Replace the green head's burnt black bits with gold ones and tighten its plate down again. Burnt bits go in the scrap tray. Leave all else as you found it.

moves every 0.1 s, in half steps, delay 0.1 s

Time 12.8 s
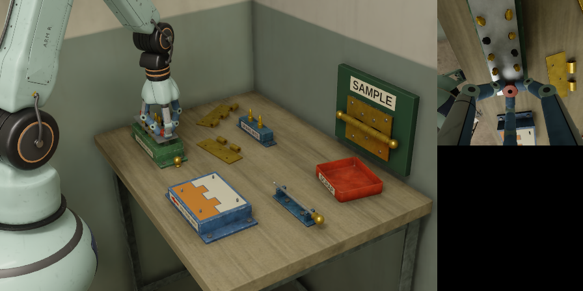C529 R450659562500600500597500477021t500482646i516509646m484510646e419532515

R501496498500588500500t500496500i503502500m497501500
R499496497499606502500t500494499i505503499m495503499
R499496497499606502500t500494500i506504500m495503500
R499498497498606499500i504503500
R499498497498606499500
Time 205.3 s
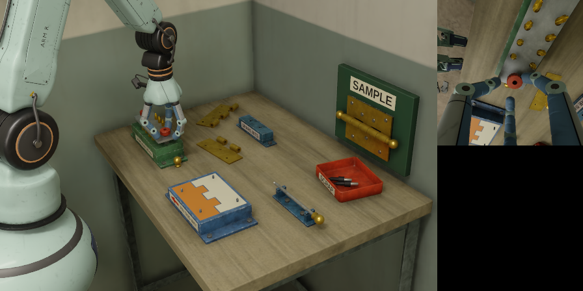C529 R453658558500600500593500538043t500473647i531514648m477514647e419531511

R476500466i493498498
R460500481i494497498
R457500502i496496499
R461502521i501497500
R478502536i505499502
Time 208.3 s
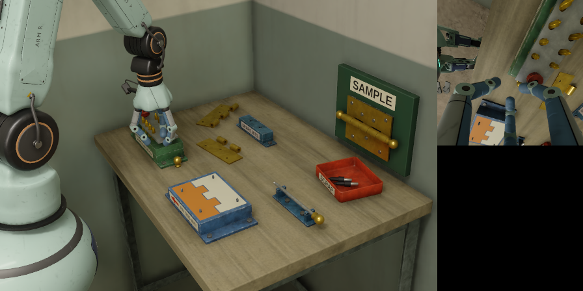C529 R445658552500600500593500537034t500473647i514516644m477514647e415528508

R504502529i509500503
R504502511i508503503
Ri506503502
Ri501502500
R502500501i499501499
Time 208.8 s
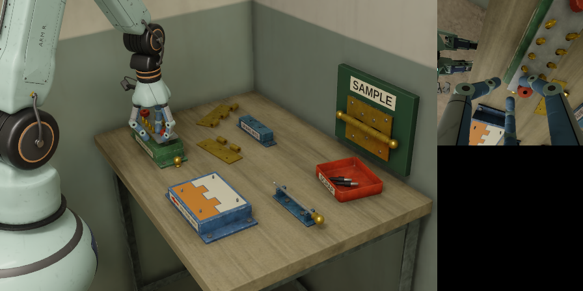C529 R445659558500600500593500538038t500473647i525512647m477514647e416530511

R519500507i498501499
R534500512
R529500518i498503500
R516500519i497505500
R506500512i496504500
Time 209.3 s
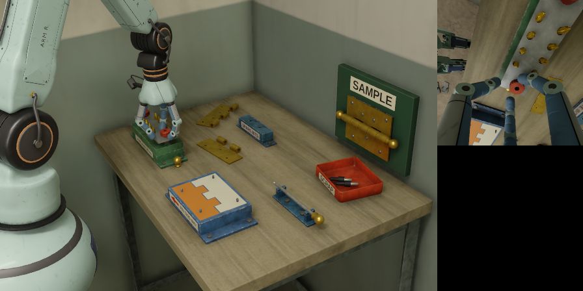C529 R449659560500600500592500538039t500473647i527510647m477514647e418531513

Ri498502500
Ri499501500
hold
hold
R500500500500476500500t500502499i498498499m503498498
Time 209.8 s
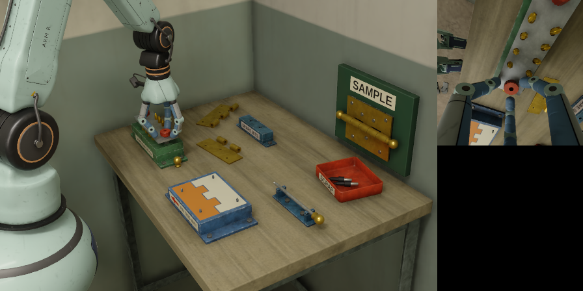C529 R450659562500600500593500538038t500473647i523514647m477514647e419532514

R500500500500450500500t500506498i493496498m508495497
R500500500500430500500t500502499i498499499m503498499
R500500500502414501500t500504499i494497498m506496498
R498500499502408501500t500507498i491494496m509495496
R498500499500404500500t500509497i489493495m511494495
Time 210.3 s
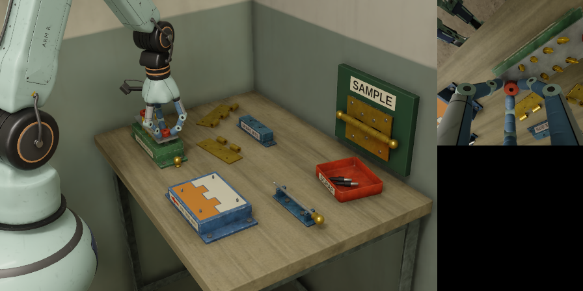C529 R450658562500600500556500583027t500478645i519512645m483510645e419532514

R498500499500404500500t500496502i503500502m496503502
R498500499500406500500t500493503i505499502m495505503
R499500497500406500500t500493503i506499502m495506503
R500500500502404501500t500498501i503500501m498503501
R500500500502404501500i501500500
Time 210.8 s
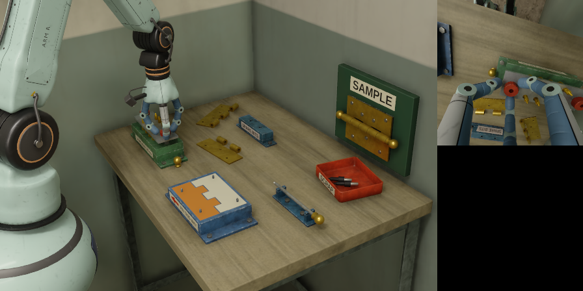C529 R450659562500600500470500595034t500475647i522512647m478513647e419532514

R500500500500404500500i499500500m501499500
R500500500501406498500
R500502500500406500500m501499500
R499502502500406500500
R500502504502412501500
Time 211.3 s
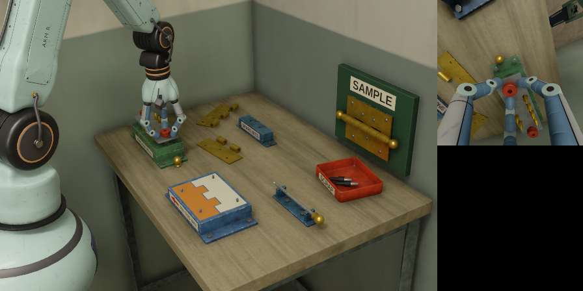C529 R450659562500600500406500535033t500475647i521512647m479512647e419532514

R500502504502446501500
R501502503500482500500
R500500500
hold
Rt500506500i495497500m506497500
hold
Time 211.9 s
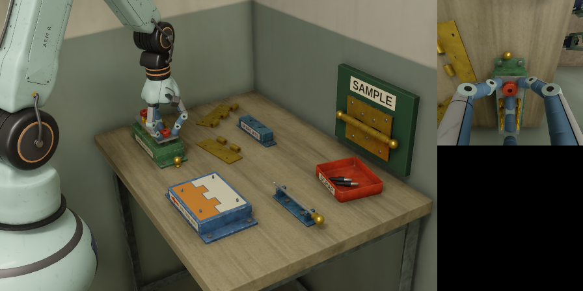C529 R450659562500600500400500503033t500475647i521512647m479512647e419532514

Rt500506499i495497499m506497499
Rt500501499i495497499m502499499
Rt500506497i493496497m508495496
Rt500516493i482490490m520488489
Rt500520490i477487485m525485484
Rm524486485
Rm523486485
hold
Ri478488486
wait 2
R500498500500518500500
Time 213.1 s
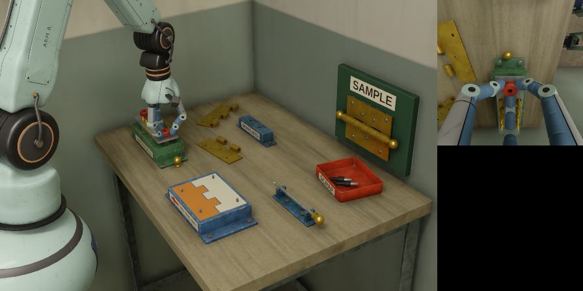C529 R450659562500600500400500503020t500482646i516509646m485509647e419532514

R500498500500540500500
R500498500500554500500
R500498500500562500500
R500498500498566499500
R500498500498568499500
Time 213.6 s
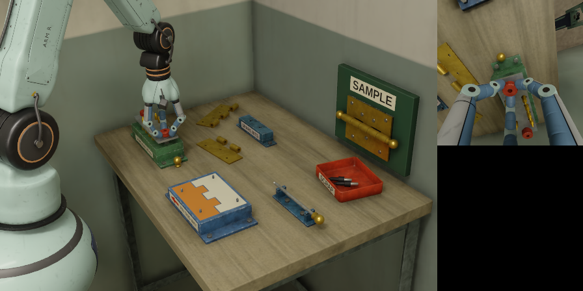C529 R450659562500600500408500540020t500482646i516508646m485510647e419532514

R500498500500568500500
R500498500500568500500t500519490i475489484m522483484
R498498499500568500500t500522489i471488482m524480482
R498498499500568500500t500524487i468488479m525478479
R498498499500568500500t500525486i466488477m526477478
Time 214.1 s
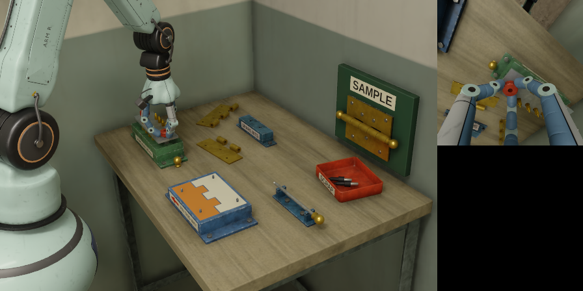C529 R450659563500600500450500587020t500481646i518506646m487512646e419532514

R498498499500564500500i466490478m524474478
R500498500500548500500i466493479m523472478
R500498500499532502500i465496479m521470478
R500498500499526502500i464497479m520468478
R500500500500500500500
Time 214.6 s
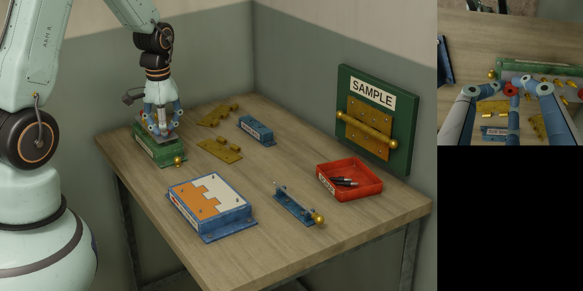C529 R450659562500600500497500600020t500482646i518501645m491515646e419532514

Rt501525486i463499479m519466477
hold
Rt501525486i463500479m519465477
hold
Rt501524487i464499479m520466477
R500500500500498500500t501512495i481500492m513483490
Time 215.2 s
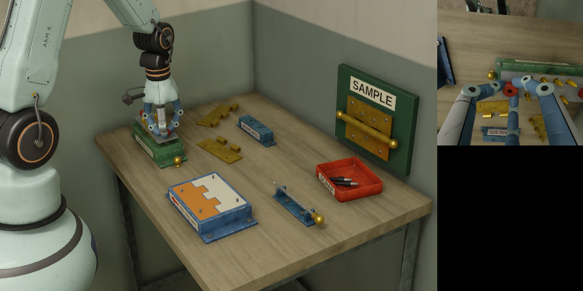C529 R450659562500600500496500600020t500482646i518502646m489515646e419532515

R500500500500492500500t500499500i500499500m501500500
R500500500500490500500t500498500i502501500m498501500
R500500500500488500500t500496500i503502500m496502500
R500500500500492500500t500496500i503503500
Ri502502500m497501500
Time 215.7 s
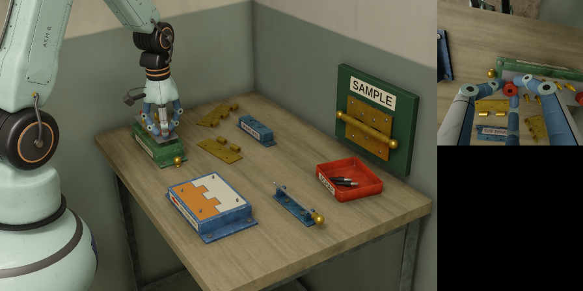C529 R450659562500600500487500599027t500478647i521503646m487517646e419532514

Rt500499500i501503500m496499500
Ri499505500m495497500
Ri499506500m495496500
R500490500t500496500i503506501m493499501
R500472500i503505500m495500500
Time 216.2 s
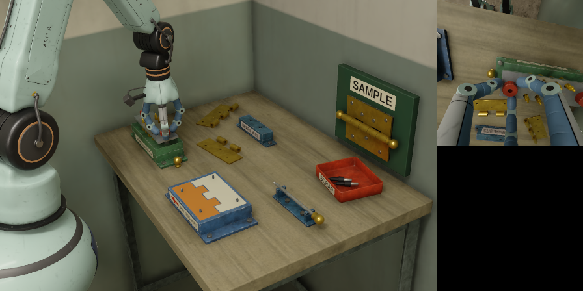C529 R450659562500600500487500599031t500476647i521510646m481514646e419532514

R498454499506498496500
R498440499514498489500i501502500m498500500
R497436496522500482500
R498436495532500475500
R498440495535500473500
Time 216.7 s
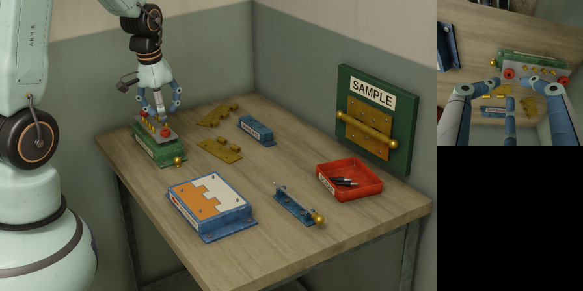C529 R450645562511599513486488598039t500473647i524514646m476514647e411526503

R497446496534502472500
R498456499527502475500
R498468499521500484500
R500484500513498491500
R500494500
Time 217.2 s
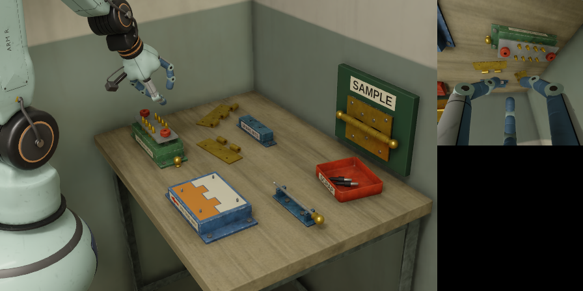C529 R450632562530587538481466592039t500472647i524514646m476514647e397522483

hold
hold
hold
hold
hold
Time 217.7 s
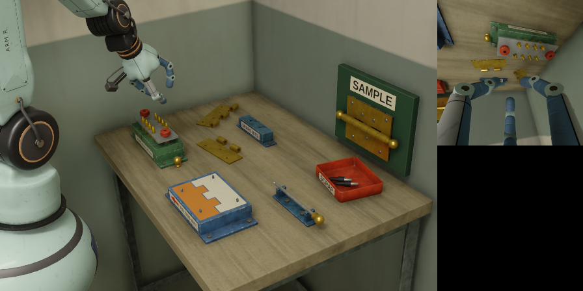C529 R450632562531587539480465592039t500472647i524514646m476514647e396522482

hold
hold
hold
hold
hold
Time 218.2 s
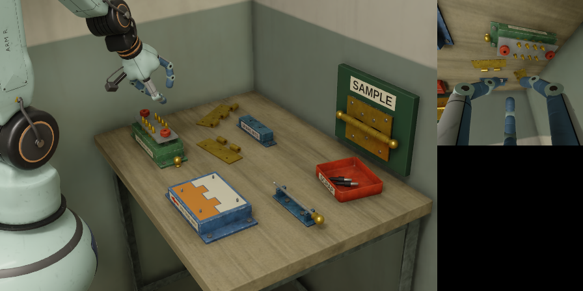C529 R450632562531587539480465592039t500472647i524514646m476514647e396522482

done
